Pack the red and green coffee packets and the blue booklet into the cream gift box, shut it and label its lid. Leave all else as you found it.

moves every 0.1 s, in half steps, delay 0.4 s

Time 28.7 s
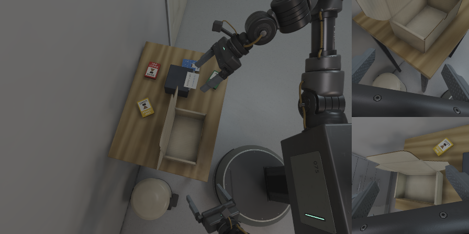C573 R518657332430563467493539592110e611627396 L521701243459561568591529529110e531664138

hold
R500496500 L500498500
R500490500e500490500 L500490500e500490500
R500480500e500480500 L500480500e500480500
R502468499e500468500 L502468499e500468500
R502460499e500460500 L502460499e500462500
R502450499e500452500 L500452500e500452500
R500444500e501446497 L500444500e500444500
R500442500e501446497 L500442500e500442500
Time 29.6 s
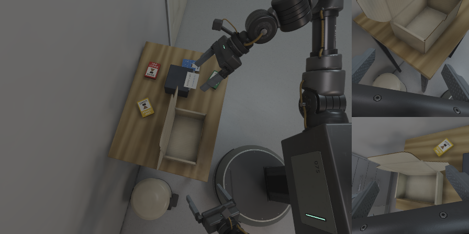C573 R518655332430563467493539592110e611625396 L521699244459561568591529529110e531662138

R500446500e501448497 L500444500e500446500
R500450500e499452498 L500450500e500450500
R500456500e498456501 L500456500e500456500
R499456498e498456501 L500458500e500458500
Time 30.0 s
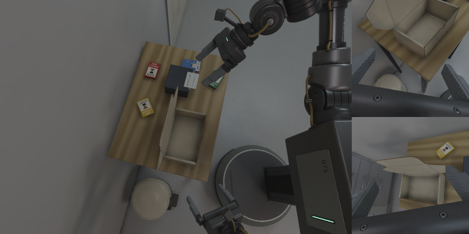C573 R518645332430563467493539592110e611616396 L521690244459561568591529529110e531653138

R500456500e500456500 L500456500e500456500
R500456500e500456500 L500456500e500456500
R500456500e500454500 L502454499e500454500
R500454500e500454500 L502454499e500454500
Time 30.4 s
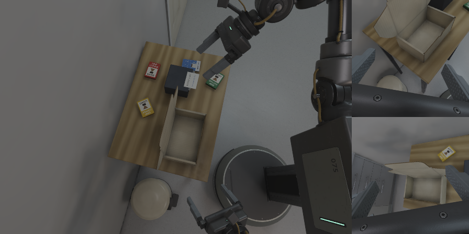C573 R518635332430563467493539592110e611606396 L521679244459561568591529529110e531642138

R500456500e500456500 L500456500e500456500
R502456499e500456500 L500456500e500458500
R502456499e500454500 L500456500e500456500
R500452500e500452500 L500452500e500452500
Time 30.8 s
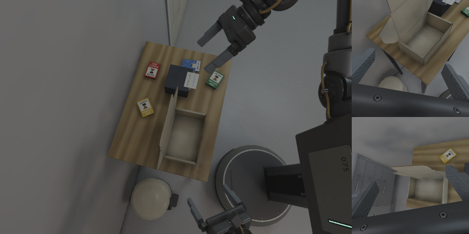C573 R518626332430563467493539592110e611597396 L521670244459561568591529529110e531633138

R500450500e500452500 L499450498e500452500
R500452500e500452500 L499452498e500452500
R499452498e500452500 L500452500e500452500
R499454498e500454500 L500456500e500454500
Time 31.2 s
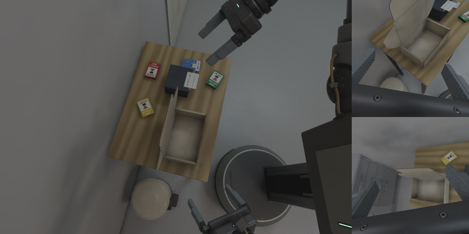C573 R518617332430563467493539592110e611587396 L521661244459561568591529529110e531624139

R500456500e500456500 L500456500e500456500
R500458500e499458503 L500458500e500460500
R500464500e497462503 L500464500e500466500
R500474500e497470503 L500474500e500474500
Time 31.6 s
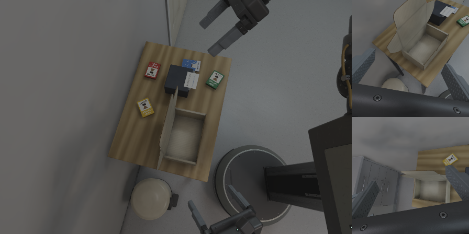C573 R518607332430563467493539592110e611578396 L521651243459561568591529529110e531614138

R500486500 L500486500
hold
hold
hold
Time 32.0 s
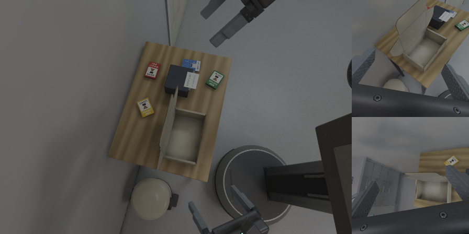C573 R518599332430563467493539592110e611569396 L521643244459561568591529529110e531606138

hold
R498512505500500500489
R490528514
R481554530503500501500
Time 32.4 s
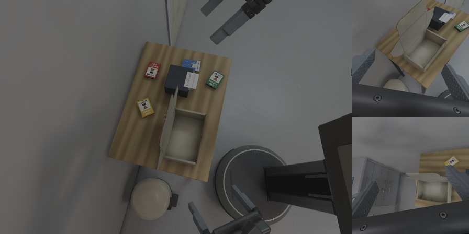C573 R518597332430563467493539592110e611567396 L521641244459561568591529529110e531604138

R473574544503502501500 L500500500
R473586555504504501500
R475588565507506502500
R477588572511506502500
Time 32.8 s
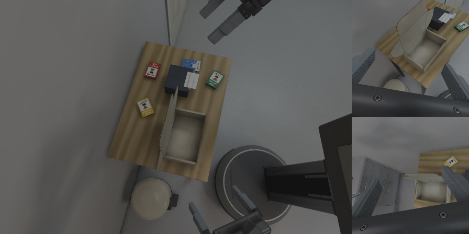C573 R517601334430563467492539592099e610569397 L521641243459561568591529529110e531604138

R481586575513506502500
R482584579513508500500
R483582581513510500500
R483582583513510502500
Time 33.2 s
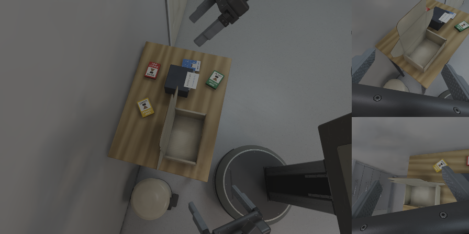C573 R511618345429564472494535593099e608583402 L521641244459561568591529529110e531604138

R485584582513510500500e508606499
R484586574510510498500
R482590566510510498500
R474596550509510497500
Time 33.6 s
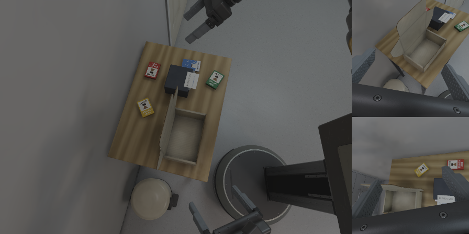C573 R507635361427566481499527596099e608603405 L521641243459561568591529529110e531604138

R468598535509510495500
R463594522508510493500e471514496
R464588511506510494500e458550485
R456590503505510492500e445582473
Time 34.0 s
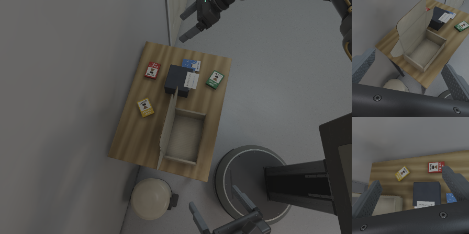C573 R504653375427567490505520598099e609621404 L521641244459561568591529529110e531604138

R453596500505510490500e437594461
R449598500504510488500
R447602500505510485500
R448598504505510485500
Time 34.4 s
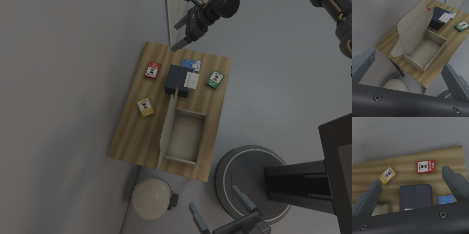C573 R497673380430571498512515598099e604627402 L521641243459561568591529529110e531604138

R449598506505510485500
R448600508503510486500
R447600511506510487500
R452598513507510489500
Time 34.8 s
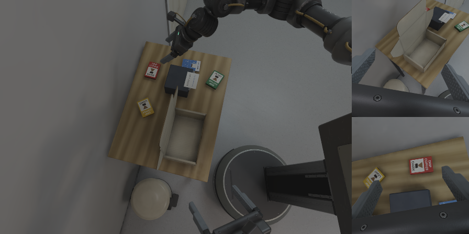C573 R486693380437578504519510598099e591645394 L521641244459561568591529529110e531604138

R455594512507510491500
R464578513506508494500
R474556511505506496500
R486528509
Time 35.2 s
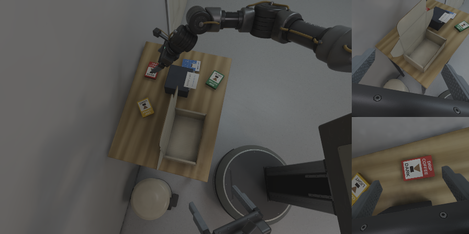C573 R476714381446583510526505596099e578654383 L521641243459561568591529529110e531604138

hold
R501500504500502500500
hold
hold
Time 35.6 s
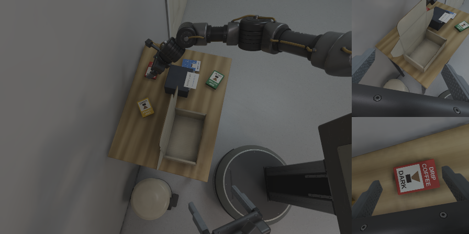C573 R469728383450585516530500595099e567658373 L521641243459561568591529529110e531604138

R495512504
R490524508
R487536511500498500500
R484538510
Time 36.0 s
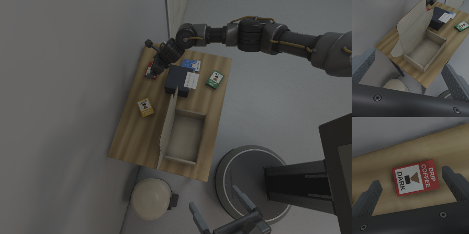C573 R469728383450585516531500595099e566659372 L521641243459561568591529529110e531604138

R488534509
R491524503
hold
hold
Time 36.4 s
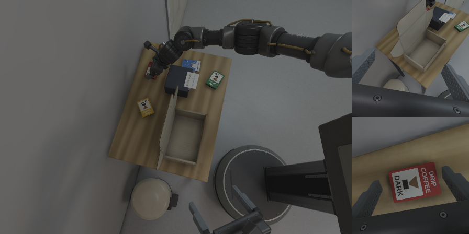C573 R467734385450585516530500595099e563659370 L521641243459561568591529529110e531604138

R500498500
R500500500501500502497
R500500500501500502496
hold
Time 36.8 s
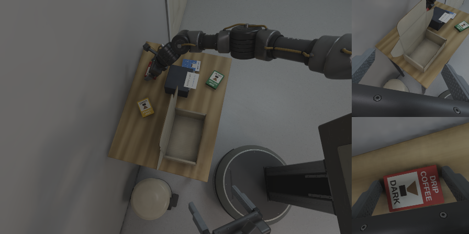C573 R465738386450585516530500595099e559659366 L521641243459561568591529529110e531604138

R500500500500500500497
hold
R499500498500500500497
hold
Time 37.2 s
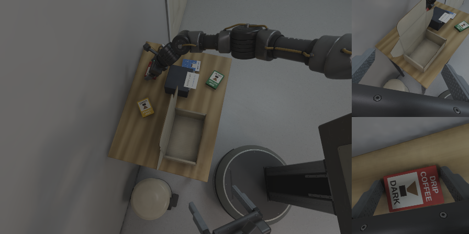C573 R465738386450585516530500595095e560659366 L521641243459561568591529529110e531604138

R502498499500500500497
hold
R501500502500500500497
hold
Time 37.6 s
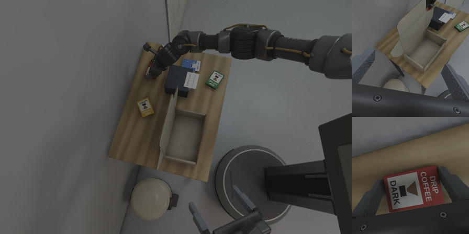C573 R465738386450585516530500595089e560659366 L521641243459561568591529529110e531604138

hold
R501500497499500498497
hold
R500502500
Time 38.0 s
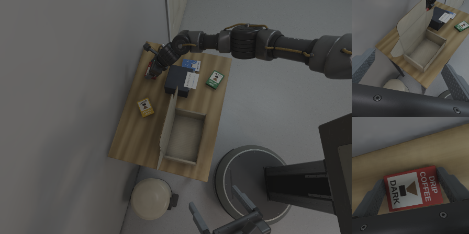C573 R465738386449585516530500595084e560659366 L521641243459561568591529529110e531604138

hold
hold
hold
R500492500
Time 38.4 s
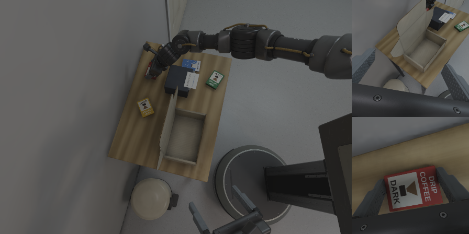C573 R465738386450585516530500595082e560659366 L521641243459561568591529529110e531604138

R502478499
R508452499
R522434496500498500500
R539418496e553488553
R555414493499496498500e558486553
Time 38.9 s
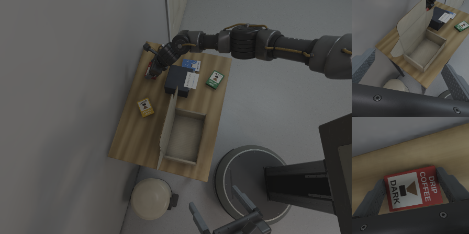C573 R465738386450585516530500595082e560659366 L521641243459561568591529529110e531604138

R567414491497496497500
R576418485497496497500
R580424481499496496500
R585428476498494494500
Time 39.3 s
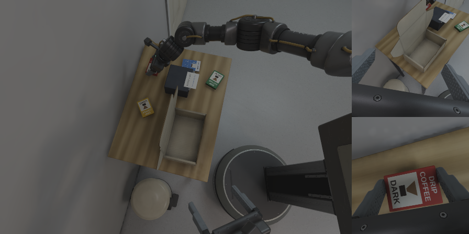C573 R469726385450585516530500595082e567657374 L521641243459561568591529529110e531604138

R585432469e544454546
R584434463496496495500e542434551
R582442451496496495500e532420548
R579450442496496495500e520420537
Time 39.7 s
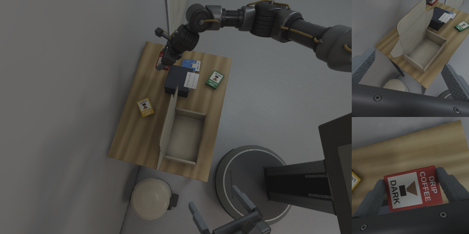C573 R484709382451586513527500596082e579653385 L521641244459561568591529529110e531604138

R569464426499496496500e502438523
R555476412e477458506
R539490403497498499500e456480490
R523502400497498499500e434486477
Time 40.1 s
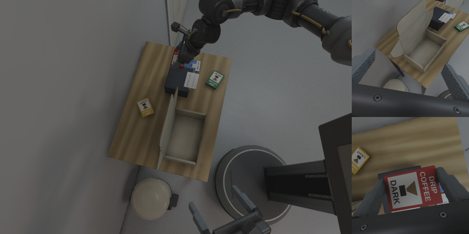C573 R500696375453587511524501597082e587641394 L521641244459561568591529529110e531604138

R511514396e410480464
R500520394501500502500e389468451
R491526393e378468434
R487530394503500503500e373470419
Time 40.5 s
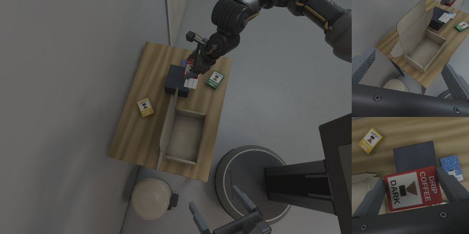C573 R512691358453588510523501597082e584631396 L521641243459561568591529529110e531604138

R483536395503502503500e375480401
R479540397e384484387
R478544399501502502500e397482376
R478546404e412480376
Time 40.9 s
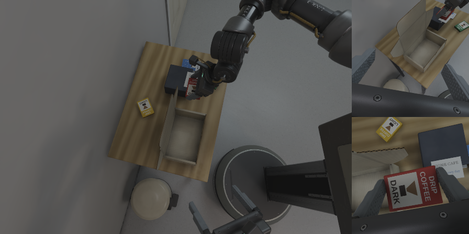C573 R512695337452587509523502597082e564627387 L521641244459561568591529529110e531604138

R479552412501500502500e427484382
R481556424e445488390
R484550444501500502500e464502419
R492538467e484514455
